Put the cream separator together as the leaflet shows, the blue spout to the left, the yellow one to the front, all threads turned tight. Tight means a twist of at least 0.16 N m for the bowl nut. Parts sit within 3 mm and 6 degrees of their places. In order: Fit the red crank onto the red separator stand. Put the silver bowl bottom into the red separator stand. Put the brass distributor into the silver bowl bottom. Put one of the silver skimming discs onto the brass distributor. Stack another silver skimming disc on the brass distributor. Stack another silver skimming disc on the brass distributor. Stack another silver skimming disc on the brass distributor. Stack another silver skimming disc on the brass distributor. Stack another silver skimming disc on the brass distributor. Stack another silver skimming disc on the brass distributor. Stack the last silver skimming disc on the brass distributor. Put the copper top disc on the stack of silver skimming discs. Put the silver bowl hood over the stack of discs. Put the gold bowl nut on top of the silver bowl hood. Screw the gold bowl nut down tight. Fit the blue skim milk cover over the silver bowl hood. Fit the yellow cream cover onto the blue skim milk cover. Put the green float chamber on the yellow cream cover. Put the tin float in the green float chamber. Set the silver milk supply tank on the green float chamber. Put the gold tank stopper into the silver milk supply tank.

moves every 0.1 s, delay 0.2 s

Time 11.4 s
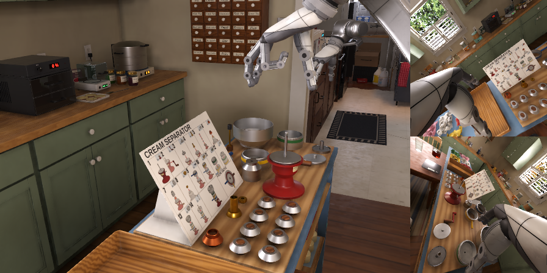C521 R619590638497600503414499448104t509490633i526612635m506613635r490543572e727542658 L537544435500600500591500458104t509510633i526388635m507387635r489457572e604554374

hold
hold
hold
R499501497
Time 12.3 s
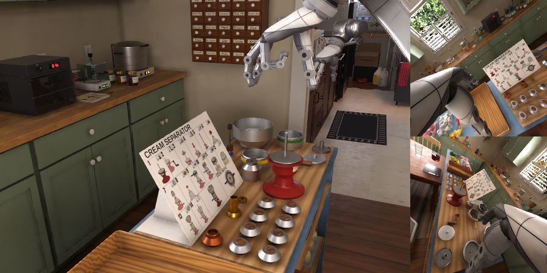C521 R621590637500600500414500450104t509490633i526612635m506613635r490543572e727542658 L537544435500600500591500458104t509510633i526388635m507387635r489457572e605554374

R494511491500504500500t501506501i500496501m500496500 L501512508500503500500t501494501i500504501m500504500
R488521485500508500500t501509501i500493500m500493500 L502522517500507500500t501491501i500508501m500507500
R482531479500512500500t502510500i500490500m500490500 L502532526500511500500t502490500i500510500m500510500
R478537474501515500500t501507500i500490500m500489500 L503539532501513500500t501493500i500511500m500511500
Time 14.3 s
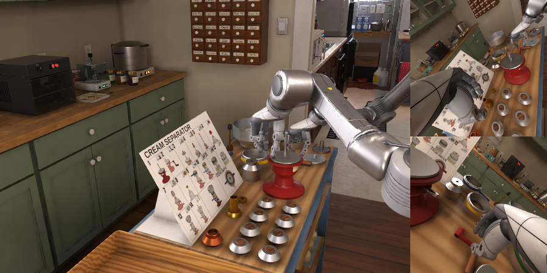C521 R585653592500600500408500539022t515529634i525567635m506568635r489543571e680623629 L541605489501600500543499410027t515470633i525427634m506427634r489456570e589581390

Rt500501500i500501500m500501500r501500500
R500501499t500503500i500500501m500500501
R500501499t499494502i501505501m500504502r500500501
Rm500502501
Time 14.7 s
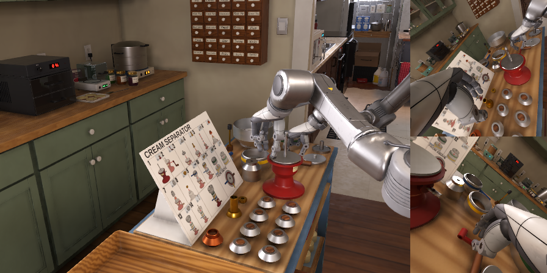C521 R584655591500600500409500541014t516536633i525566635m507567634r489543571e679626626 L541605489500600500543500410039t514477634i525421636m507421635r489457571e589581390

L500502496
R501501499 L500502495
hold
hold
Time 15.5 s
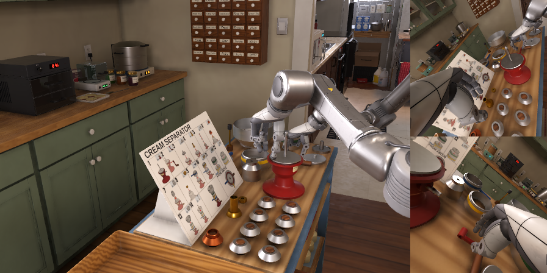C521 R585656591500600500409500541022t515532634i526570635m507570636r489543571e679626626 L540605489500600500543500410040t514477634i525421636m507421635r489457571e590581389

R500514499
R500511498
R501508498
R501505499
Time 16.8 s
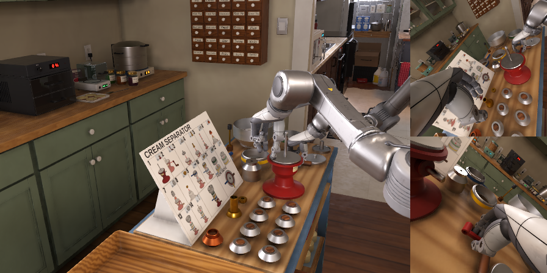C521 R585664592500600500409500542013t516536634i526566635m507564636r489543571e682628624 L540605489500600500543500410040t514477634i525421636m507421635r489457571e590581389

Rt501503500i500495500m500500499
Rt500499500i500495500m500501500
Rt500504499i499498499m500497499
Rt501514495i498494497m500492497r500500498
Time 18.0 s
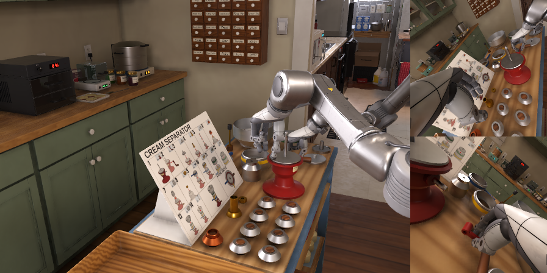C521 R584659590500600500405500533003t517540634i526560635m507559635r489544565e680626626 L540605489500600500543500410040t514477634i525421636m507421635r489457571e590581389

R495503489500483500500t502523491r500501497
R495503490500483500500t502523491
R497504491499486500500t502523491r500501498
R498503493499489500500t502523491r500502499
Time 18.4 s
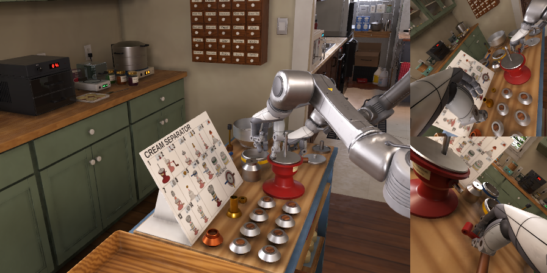C521 R582660586500600501400500509003t517540634i526560635m507559635r489545562e678622631 L540605489500600500543500410040t514477634i525421636m507421635r489457571e590581389

R498502495500492500500t502523491
R498501496500494500500t502523491
Rt502523491m499488494
Rt501523491
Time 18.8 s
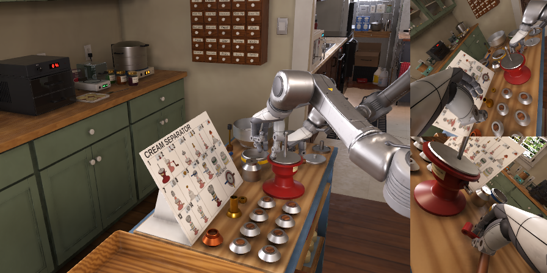C521 R580661584500600501400500494004t517540634i526560635m507559635r489547560e677619633 L541605489500600500543500410040t514477634i525421636m507421635r489457571e590581389

R501500498t501523491
Rt501523490
Rt501524490
Rt501523491
R500502498t501523491
R500505498t501523491
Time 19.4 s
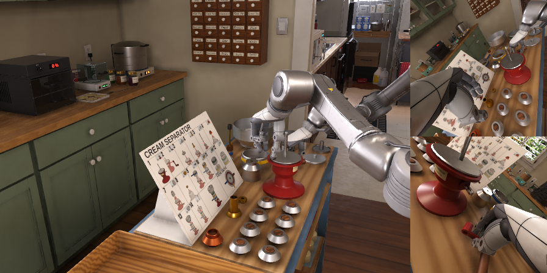C521 R580661583500600500400500492003t517540634i526560635m507559635r489547560e677618634 L541605489500600500543500410040t514477634i525421636m507421635r489457571e590581389

R501507499t501523491
R501508499t501523491i497489496
R501506499t501523491
Rt501523491
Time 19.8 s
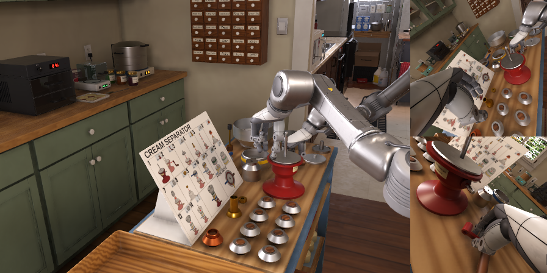C521 R580662583500600500400500492004t517540634i526560635m507559635r489547560e677619633 L540605489500600500543500410040t514477634i525421636m507421635r489457571e590581389

R500501499t501523490
Rt501523490
Rt501523490
Rt500512496i499494498m500494497 L502493501t500501500i500499500m500499500
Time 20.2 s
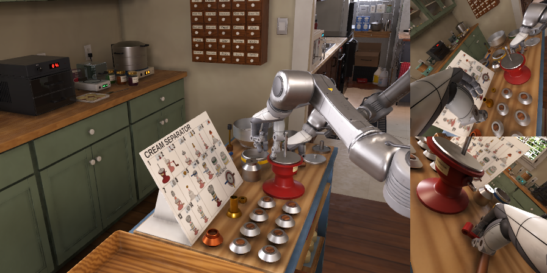C521 R580664583500600500400500492004t517540634i525560635m506559635r489547560e678619633 L540605489500600500543500410040t514477634i525421636m507421635r489457571e590581389

Rt500500501i500499500m500499500 L505478506500501500500
Rt500499500i500501500m500501500 L510472517500502500500
L517480532501504500500
Rt500500499i500501500m500501500 L523492543501505500500
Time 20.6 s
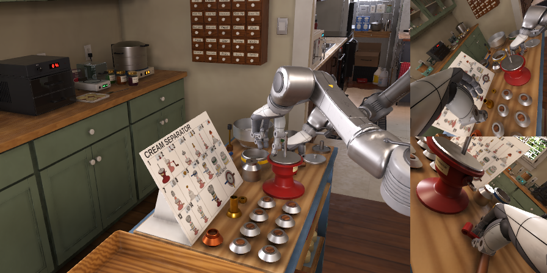C521 R580664583500600500400500492005t517539634i525560636m507559635r489547560e678619633 L541601490500600500543500410041t514478634i525421636m507420635r489457571e588580390

Ri500501500m500501500 L524499547501505500500e468516548
R500492499t499496500i500505500m500506500 L525504547501505500500e470519553
R501477499t499493500i500507500m500509500r500498505 L525508546501505500500e473518556
R506465505500498500500r500499505 L525511546501506501500e477519556
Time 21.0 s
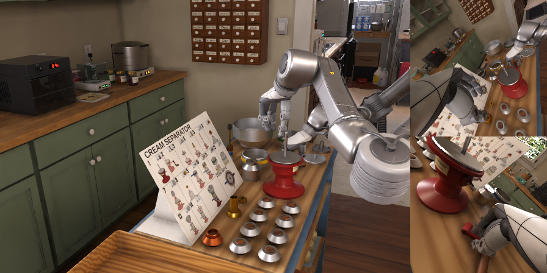C521 R580664583500600500400500492008t516537634i525562636m507561635r489547560e678619633 L549596507500600500537500407041t514478634i525420636m507420635r489457571e577581402

R515461517500495500500t500497500m500504500r500499506 L524513545501506501500
R523461528500493500500r500499506 L525515545501505500500
R528464533500492499500 L525517546501505500500
R530466535500491499500r500498504 L524518545501505500500
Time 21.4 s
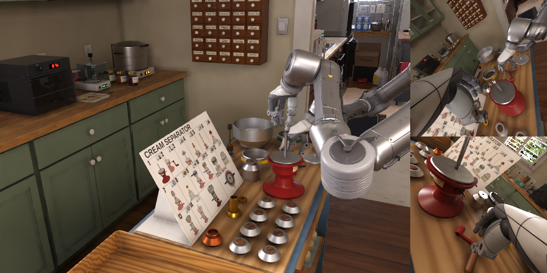C521 R583652587500600500401500489022t515531634i525569636m507570635r489546565e678613639 L558600527499600500530501405041t514478634i525420636m507420635r489457571e569589421

R530466536500491499500i501501500 L523518544501505500500
R530466536500491499500 L523518544502505500500
R529466535499491499500e547433525 L524518544502505500500
R529466535499492500500e546429518 L524518544501505501500
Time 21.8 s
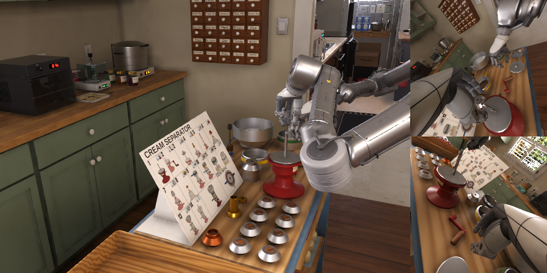C521 R594637602500600501403500477022t515531634i525569636m507570635r489544571e692594653 L568607548500600500523500403041t514478634i525420636m507420635r489457571e565596441

R529466536500492500500 L523518545501505501500
R530466536500491500500 L523519545501505500500
R530467537500491499500 L522521543502505500500
R529467536500492499500 L520526540502505500500
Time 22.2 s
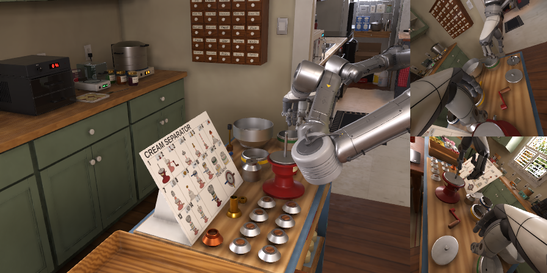C521 R606623618500600501406500466023t515531634i526570636m507570635r489543571e708568662 L577614567500600501516501401041t514478634i525420636m507420635r489457571e566601460

R527467534499492499500 L518534535502504500500
R523471529499493500500 L515542528501503500500
R518477522500495500500 L510549520501502501500
R511486514500497499500 L506552512
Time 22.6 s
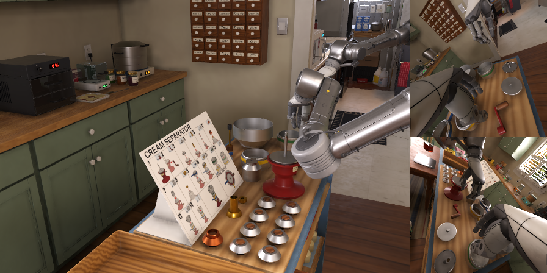C521 R618609634500600500411500454023t515531634i526570636m507570635r489543571e723541660 L586625586500600502509502400041t514478634i525420636m507420635r489457571e571606475

R505494505500498499500 L502552504
L500547500
L499537498501500500500
L499524497
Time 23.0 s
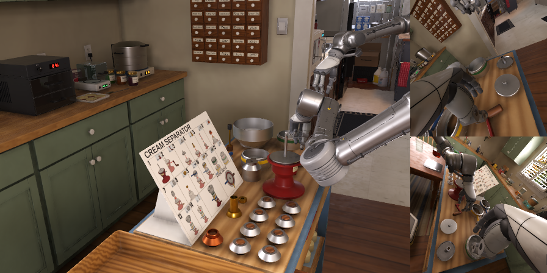C521 R623603641500600500414500449023t515531634i526570636m507570635r489543571e727531656 L589645592499600502506502400041t514478634i525420636m507420635r489457571e578614478

hold
L500503498
hold
hold
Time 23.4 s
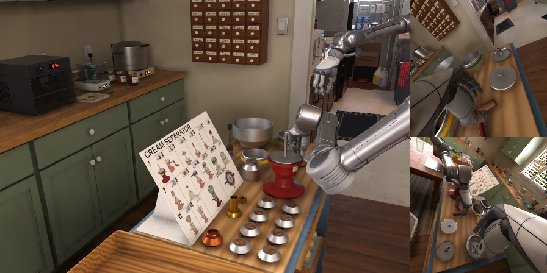C521 R623603641500600500414500449023t515531634i526570636m507570635r489543571e727531656 L589655592499600502506502400041t514478634i525420636m507420635r489457571e582618477

hold
hold
L500500499
hold
L500500499
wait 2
L505508497501502499500
L509516496501504499500
L508519497
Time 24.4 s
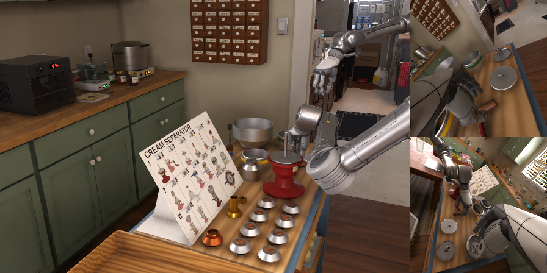C521 R623603641500600500414500449023t515531634i526570636m507570635r489543571e727531656 L588655593499600502506502400041t514478634i525420636m507420635r489457571e582618477

L503516498
L501513499
L501510499
L501505499500500500500
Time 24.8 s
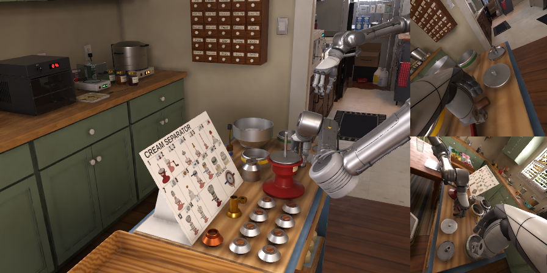C521 R623603641500600500414500449023t515531634i526570636m507570635r489543571e727531656 L591662592500600503503503400041t514478634i525420636m507420635r489457571e584621475

hold
L500500498
hold
Lt500497500i500503500m500502500
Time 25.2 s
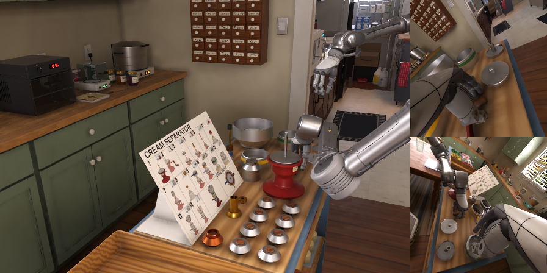C521 R623603641500600500414500449023t515531634i526570636m507570635r489543571e727531656 L591664592500600503503503400042t514478634i525420636m507420635r489457571e585622475

Lt501494500i500507500m500505500
Lt501491500i500510500m500509500
Lt502490500i500511500m500511500
Lt502489500i500511500m500511500
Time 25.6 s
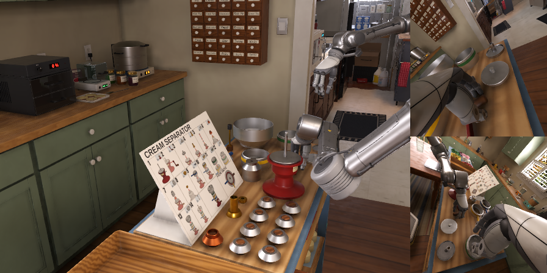C521 R623603641500600500414500449023t515531634i526570636m507570635r489543571e727531656 L591664592500600503503503400034t514474634i526425636m507423635r489457571e585622475

Lt502490500i500507500
Lt500500499i500503499m500501499
L500501498t501485494i498509496m500507496r500499498
Lt503471487i497516493m499514492r500500497
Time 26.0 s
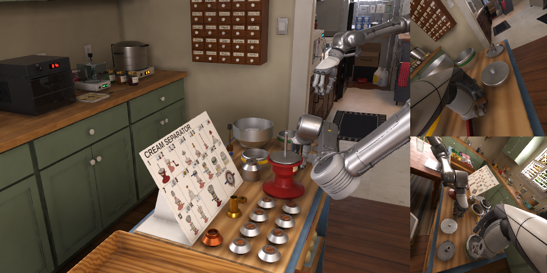C521 R623603641500600500414500449023t515531634i526570636m507570635r489543571e727531656 L591664592500600503503503400018t516467635i526433637m507432637r489457571e585622475

Lt505460481i496520492m499518491r500500497
Lt505462482i497520492r500500497
Lt504463483m499518492r500500497
Lt504463483r500500497
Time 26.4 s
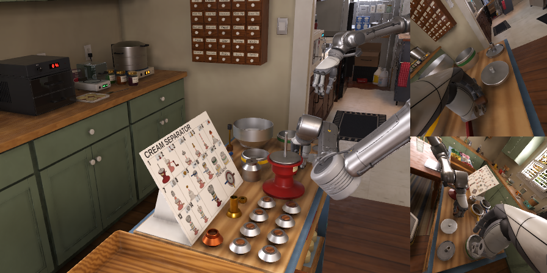C521 R623603641500600500414500449023t515531634i526570636m507570635r489543571e727531656 L591664592500600503503503400015t516465634i525434635m507433635r489457568e585622475

Lt504463483r500499497
L500498499500499500500t504463482r500499497
L499488498501497501500t504463482r500499497
L497478497502494502500t504463482r500499497
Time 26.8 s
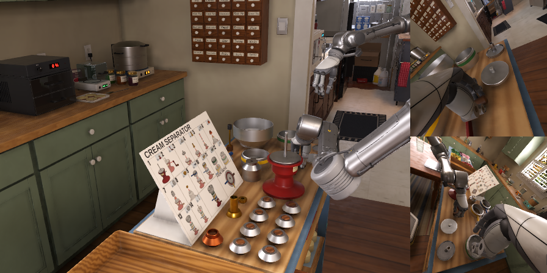C521 R623603641500600500414500449023t515531634i526570636m507570635r489543571e727531656 L591664592500600503503503400015t516465634i527435635m506433635r489456565e585622475

L491475495505487503500t504463483
L486476494509479504500t504463483r500499498
L483479494510475505500t504463483r500499499
L483481494511474506500t504463483r500499499
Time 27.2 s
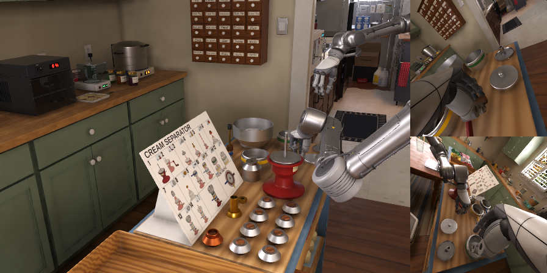C521 R623603641500600500414500449023t515531634i526570636m507570635r489543571e727531656 L588655591497600508517508402015t516465634i527435635m506433635r489455561e586623474

L483483494511473507500t504463483
L483483494510473507500t504463482
L483483494510473506500t504463482
L482483494511473506500t504463482e526510522
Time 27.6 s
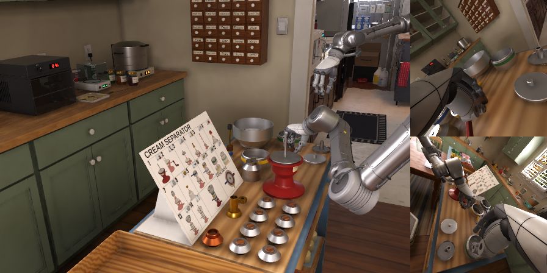C521 R623603641500600500414500449023t515531634i526570636m507570635r489543571e727531656 L580647589483597519550525417015t516465634i527435635m506433635r489454560e597632472

R499500497 L483484495511473507500t504463483i495521492e524507524
L483484495510474507500t504463483e522504528
L485485495509475506500t504463482i496521491e520502530
L486486496509478505500t504463482e516499530
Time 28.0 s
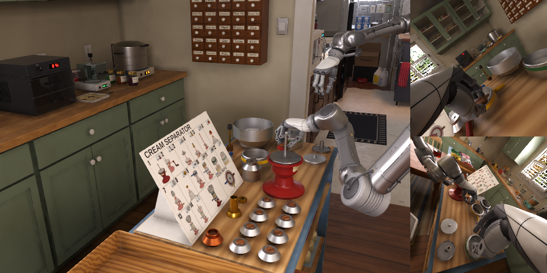C521 R623602641500600500414500449023t515531634i526570636m507570635r489543571e727531657 L572639588467591524574541446015t516465634i525434636m506433635r489454560e607637476

L490489497507483505500t504463483e512497526
L493493497504488503500t504463482e508496522
L496497498502493502500t504463482
Lt504463482
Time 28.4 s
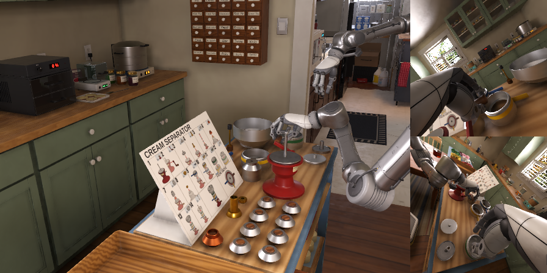C521 R623602641500600500414500449023t515531634i526570636m507570635r489543571e727531657 L566634586454586523582551474015t516465634i526435636m506434635r489454560e614638484

Lt504463482
Lt504463482
Lt504463482
Lt504463482
L498500496501499499500t504463482
L495499492502496499500t503463482
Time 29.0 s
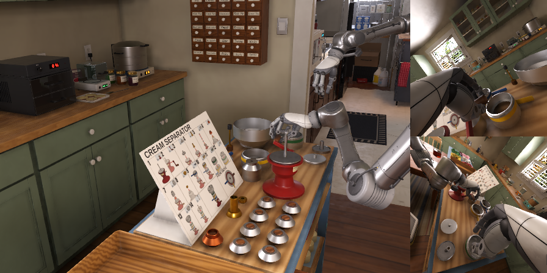C521 R623602641500600500414500449023t515531634i526570636m507570635r489543571e727531657 L565633586452585522583552478015t516465634i526435636m506434635r489454560e614638486

L493499489503495498500t503463482
L494499490502496499500t503463482
L496500492t503463482
L498500494t503463482
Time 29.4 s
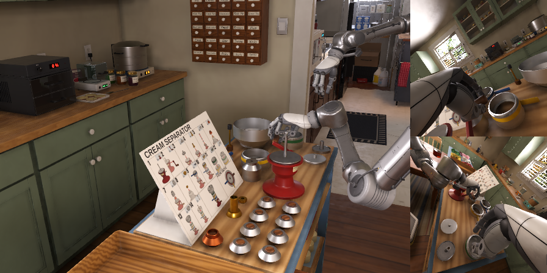C521 R623602641500600500414500449023t515531634i526570636m507570635r489543571e727531657 L563633584453585522585551483015t516465634i526435635m506434635r489454560e615638485

L499500495t503463482
L500501496t503463482
L501501496t503463482
L502501496t503463482
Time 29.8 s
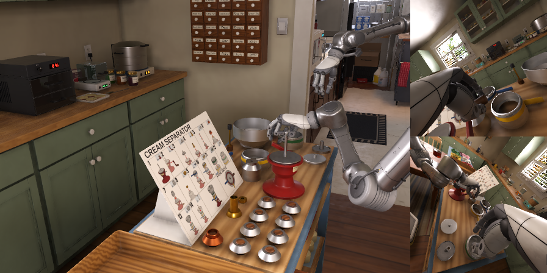C521 R623602641500600500414500449023t515531634i526570636m507570635r489543571e727531657 L562633582453585522585551484015t516465634i526435636m506434635r489454560e615639484

L502501497t503463482
Lt503463482
L502502498499502500500t503463482
L504502499498505501500t503463482
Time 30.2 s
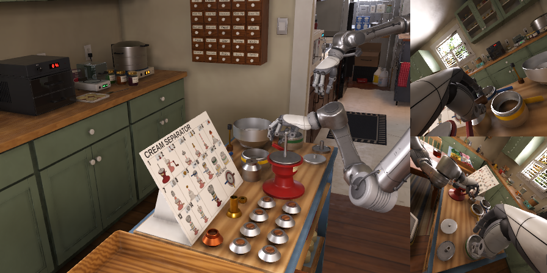C521 R623602641500600500414500449023t515531634i526570636m507570635r489543571e727531657 L563633581453585522585551484015t516465634i526435635m506434635r489454560e616639483

L506503500496507502500t503463483
L506503500495509502500t503463483
L505502500495509502500t503463483e490496500
L504502499497508502500t503463483
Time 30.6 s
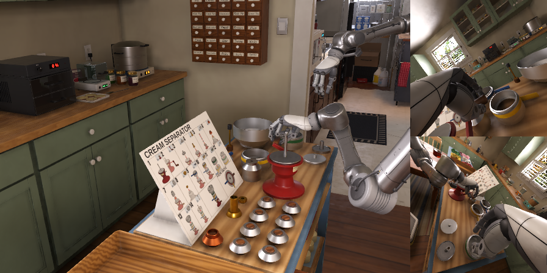C521 R623603641500600500414500449023t515531634i526570636m507570635r489543571e727531657 L564634582453585522582552476015t516465634i526435635m506433635r489454560e615639481

L503501499498506501500t503463483
Lt502463483
Lt502463483
Lt502463483
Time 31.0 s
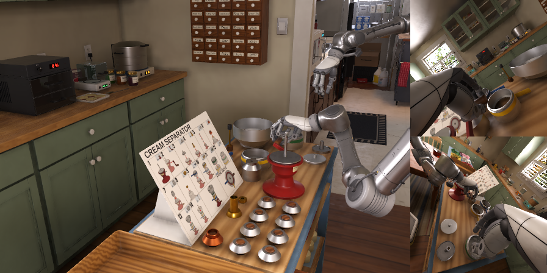C521 R623602641500600500414500449023t515531634i526570636m507570635r489543571e727531657 L566634582453585523578552465015t516465634i526435635m506434635r489454560e611639478

Lt502463483
L499501495t502463483
L496500491t502463483
L495500489501499500500t502463483
L497500491t502463483
